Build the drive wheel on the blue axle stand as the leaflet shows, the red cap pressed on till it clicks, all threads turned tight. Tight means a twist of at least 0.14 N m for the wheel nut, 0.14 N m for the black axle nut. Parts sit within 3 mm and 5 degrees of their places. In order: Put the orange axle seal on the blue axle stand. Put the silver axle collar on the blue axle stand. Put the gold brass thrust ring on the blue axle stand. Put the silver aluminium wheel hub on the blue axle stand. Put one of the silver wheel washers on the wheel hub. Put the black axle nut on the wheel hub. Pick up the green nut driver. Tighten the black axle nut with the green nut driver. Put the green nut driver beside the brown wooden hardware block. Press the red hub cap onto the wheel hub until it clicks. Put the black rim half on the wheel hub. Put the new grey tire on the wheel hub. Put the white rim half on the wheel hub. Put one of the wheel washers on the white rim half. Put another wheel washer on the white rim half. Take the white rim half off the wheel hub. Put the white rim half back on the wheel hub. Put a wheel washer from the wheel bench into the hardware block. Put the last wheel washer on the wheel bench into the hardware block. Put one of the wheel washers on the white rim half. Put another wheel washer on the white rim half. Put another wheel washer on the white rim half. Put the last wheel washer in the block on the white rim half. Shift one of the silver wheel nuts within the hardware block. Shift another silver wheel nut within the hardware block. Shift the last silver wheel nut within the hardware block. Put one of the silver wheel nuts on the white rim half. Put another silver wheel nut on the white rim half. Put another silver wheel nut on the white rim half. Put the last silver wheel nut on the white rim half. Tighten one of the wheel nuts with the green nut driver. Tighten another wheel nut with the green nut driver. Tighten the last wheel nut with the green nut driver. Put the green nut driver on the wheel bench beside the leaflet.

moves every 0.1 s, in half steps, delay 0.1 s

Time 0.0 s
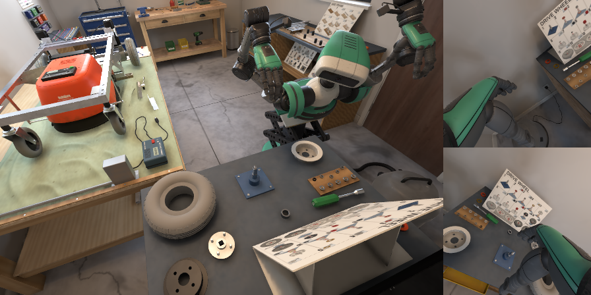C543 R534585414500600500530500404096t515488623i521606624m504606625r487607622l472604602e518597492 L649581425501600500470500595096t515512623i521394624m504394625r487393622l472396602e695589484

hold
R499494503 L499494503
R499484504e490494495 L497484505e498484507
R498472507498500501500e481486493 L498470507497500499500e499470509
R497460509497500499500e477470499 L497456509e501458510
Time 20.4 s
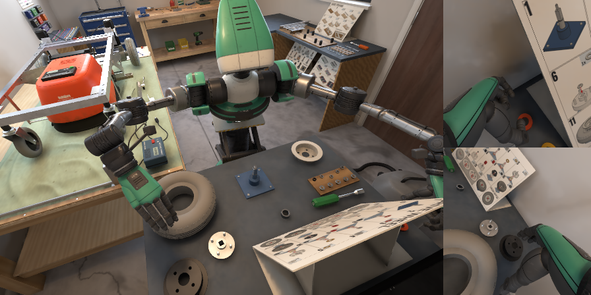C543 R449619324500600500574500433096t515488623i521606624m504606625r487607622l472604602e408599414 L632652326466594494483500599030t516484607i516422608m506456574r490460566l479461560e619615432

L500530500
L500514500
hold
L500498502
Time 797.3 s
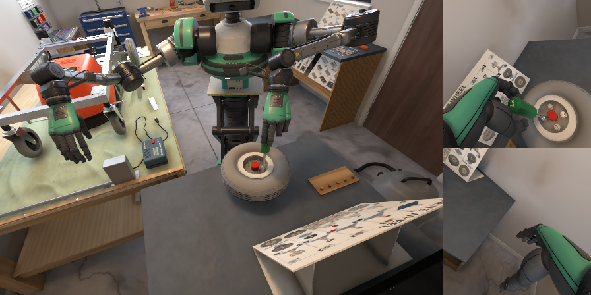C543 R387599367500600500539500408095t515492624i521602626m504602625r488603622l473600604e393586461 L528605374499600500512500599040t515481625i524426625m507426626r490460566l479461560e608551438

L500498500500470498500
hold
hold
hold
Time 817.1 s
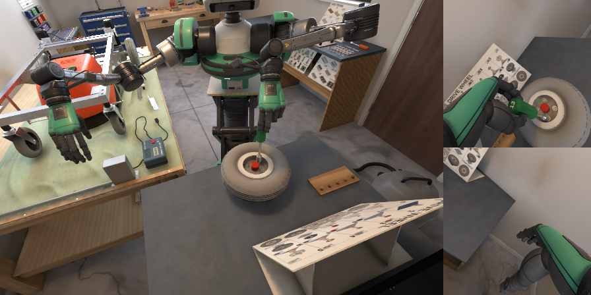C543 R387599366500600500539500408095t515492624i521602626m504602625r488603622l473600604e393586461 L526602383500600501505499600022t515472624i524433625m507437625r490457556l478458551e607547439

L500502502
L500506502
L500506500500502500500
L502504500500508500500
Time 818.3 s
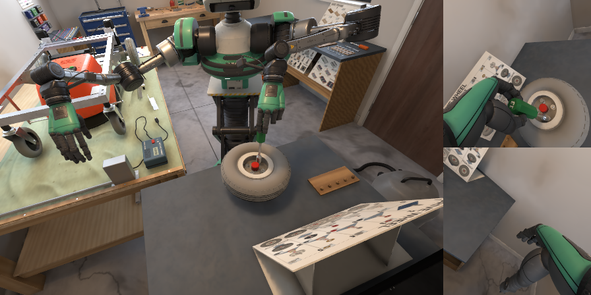C543 R387599367500600500539500408095t515492624i521602626m504602625r488603622l473600604e393586461 L526603383500600500524500597022t515472624i524433625m507437625r490457556l478458551e610548441

L500510500500516500500
hold
hold
hold
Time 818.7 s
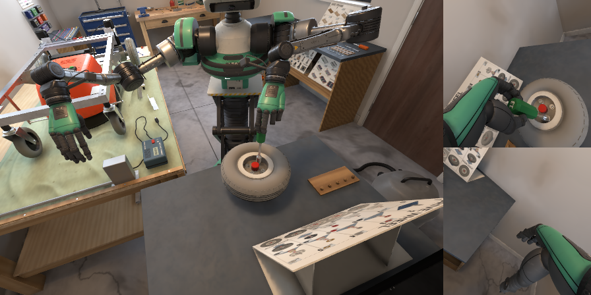C543 R387599367500600500539500408095t515492624i521602626m504602625r488603622l473600604e393586461 L526603383499600500533501595022t515472624i524433625m507437625r490457556l478458551e612550442

L502500500502492500500
L502490500502484500500
L500482500502480500500
L500476500500480500500
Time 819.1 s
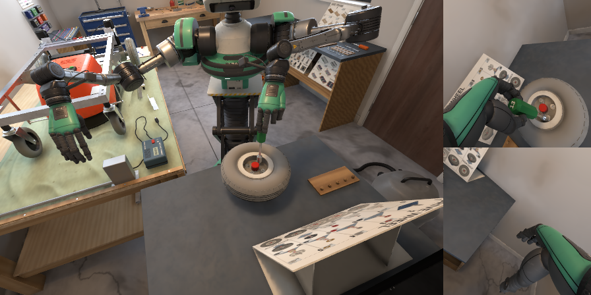C543 R387599366500600500539500408095t515492624i521602626m504602625r488603622l473600604e393586461 L526602383499600501526500597022t515472624i524433625m507437625r490457556l478458551e611549442

L502478498500482500500
L506482496500488500500
L510488490500494498500
L514494486
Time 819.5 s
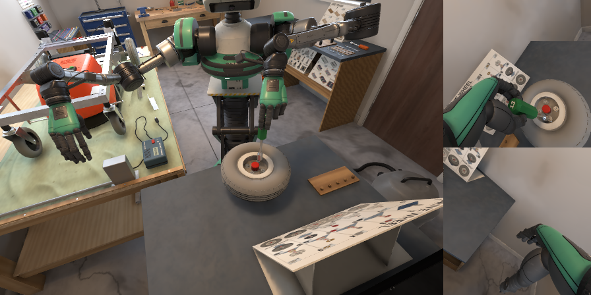C543 R387599367500600500539500408095t515492624i521602626m504602625r488603622l473600604e393586461 L527598382500600501515499599022t515472624i524433625m507437625r490457556l478458551e609547441

L510498488
hold
hold
hold
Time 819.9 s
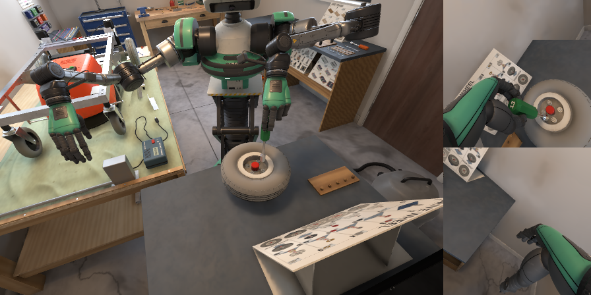C543 R387599366500600500539500408095t515492624i521602626m504602625r488603622l473600604e393586461 L528598380500600501514499599022t515472624i524433625m507437625r490457556l478458551e609547441

L500498502
L500498502500502502500
L498498500500512502500
L494498498500524500500e508504506
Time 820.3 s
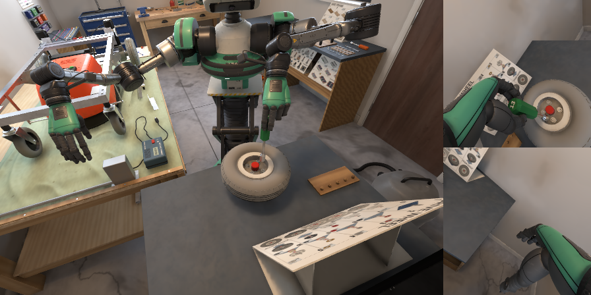C543 R387599367500600500539500408095t515492624i521602626m504602625r488603622l473600604e393586461 L528598380500600501516499599022t515472624i524433625m507437625r490457556l478458551e610547441

L494498498498534498500
L494498498498538500500
L492498498500540500500
L492500498500538500500
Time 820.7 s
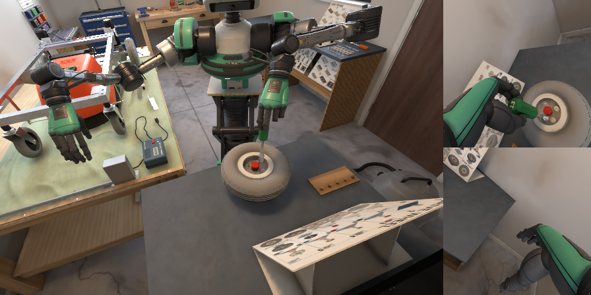C543 R387599367500600500539500408095t515492624i521602626m504602625r488603622l473600604e393586461 L526598380500600500539500592022t515472624i524433625m507437625r490457556l478458551e611549442

L494498498500534500500e506506504
L496498500500528500500t502483495
L496498500500518500500
hold
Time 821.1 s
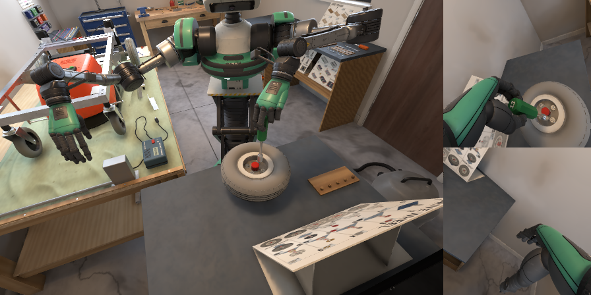C543 R387599366500600500539500408095t515492624i521602626m504602625r488603622l473600604e393587461 L525598380501600500559499581022t515472624i524433625m507437625r490457556l478458551e612550442

hold
hold
L500500510500496500500
L498502518500494500500
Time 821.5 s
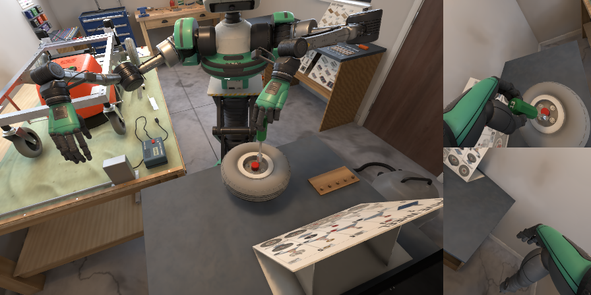C543 R387599367500600500539500408095t515492624i521602626m504602625r488603622l473600604e393586461 L525598380500600500560499580022t515472624i524433625m507437625r490457556l478458551e612551442

L496506518
L496512512500498500500
L498518506
L500518502500496500500
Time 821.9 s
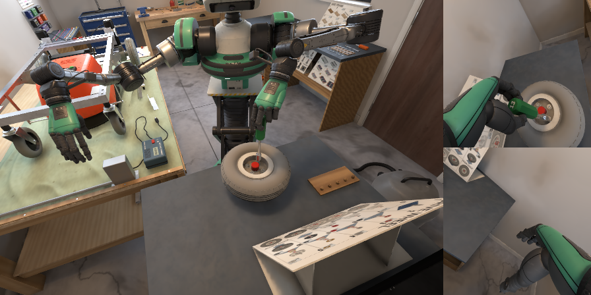C543 R387599367500600500539500408095t515492624i521602626m504602625r488603622l473600604e393586461 L524600383501600500558499581022t515472624i524433625m507437625r490457556l478458551e613551443

L502514500500484500500
L500508502500474500500
L500506502500478500500e494492496
L500504502500492500500
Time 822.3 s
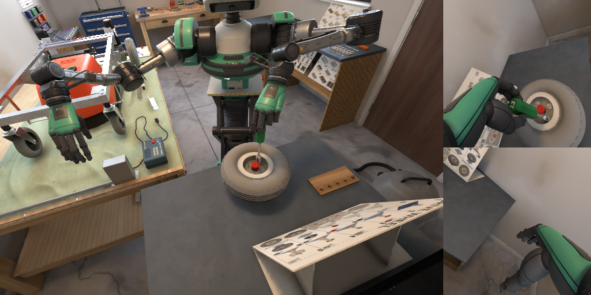C543 R387599366500600500539500408095t515492624i521602626m504602625r488603622l473600604e393586461 L525603383500600500548499588022t515472624i524433625m507437625r490457556l478458551e613552442

L500504500500506500500
L500502498500514500500
L500500498500518500500
L498498500498520500500
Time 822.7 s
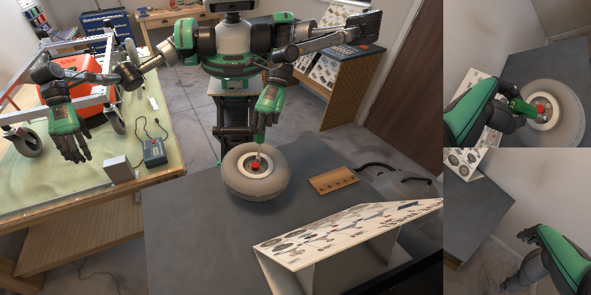C543 R387599367500600500539500408095t515492624i521602626m504602625r488603622l473600604e393587461 L525604383501600500552499586022t515472624i524433625m507437625r490457556l478458551e613552442

L498498502498520500500
L500500502500520500500
L502500500500520502500
L504500500500518502500e502498504
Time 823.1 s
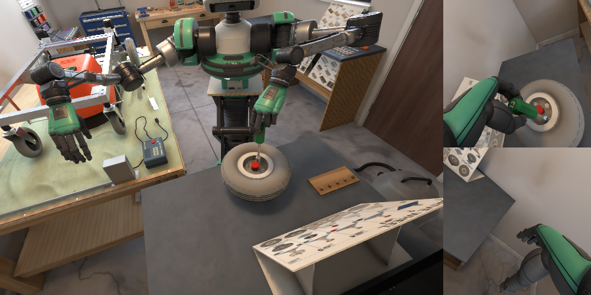C543 R387599367500600500539500408095t515492624i521602626m504602625r488603622l473600604e393587461 L524604383501600500564500577022t515472624i524433625m507437625r490457556l478458551e614553443

L502502500500516500500
L498502500500514500500
L498502500500510500500
hold
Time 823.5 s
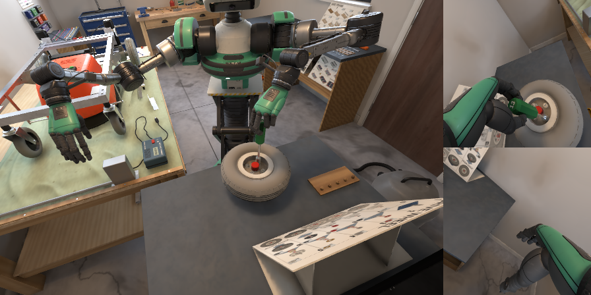C543 R387599367500600500539500408095t515492624i521602626m504602625r488603622l473600604e393586461 L524604383500600500572500570022t515472624i524433625m507437625r490457556l478458551e614553443

hold
hold
L500500502t501491498i499506499m500504499
Lt501500500i500501500m500501500
Lt500501500i500499500m500499500
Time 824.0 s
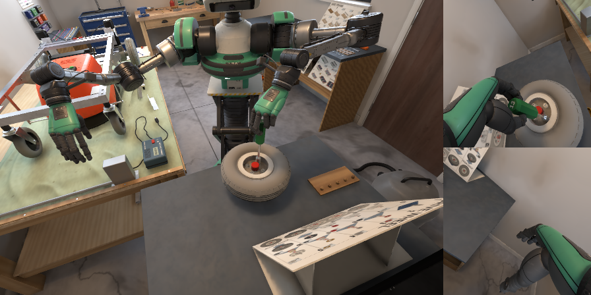C543 R387599367500600500539500408095t515492624i521602626m504602625r488603622l473600604e393586461 L524604383500600500572500569023t515473624i524433625m507436626r490457556l478458551e614553443

L500500500t500501500i500498500m500498500
Lt500501500i500498500m500497500
Lt500502500i500497500m500497500
Lt500506500i500494500m500492500r500502503l500501503
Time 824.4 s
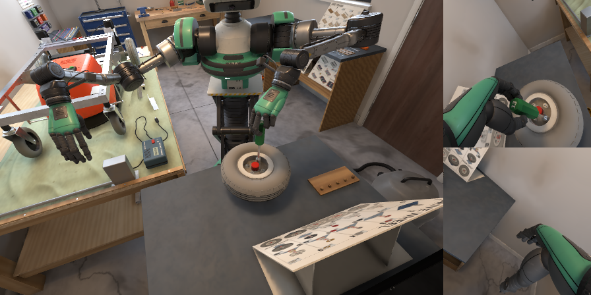C543 R387599367500600500539500408095t515492624i521602626m504602625r488603622l473600604e393586461 L524604383500600500572500569028t516475625i524430626m507434626r490457556l478458551e614553443

Li500496500r500503504
Lt499504500r500502506l501502506
Ll500501503
Ll500500503
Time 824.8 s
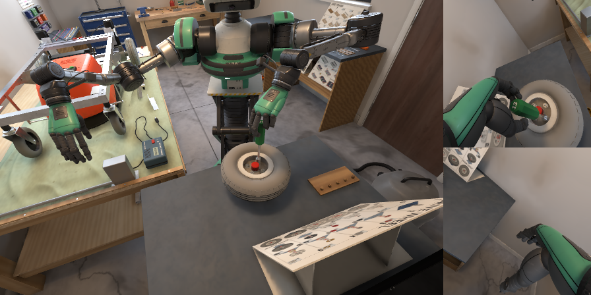C543 R387599367500600500539500408095t515492624i521602626m504602625r488603622l473600604e393586461 L524604383500600500572500569039t515480625i524426626m507427626r490460561l478460556e614553443

Lr500500502l500500502
L498502502m500500499r500500502
L496508506r500500502
L498510508r500500502l501500501
hold
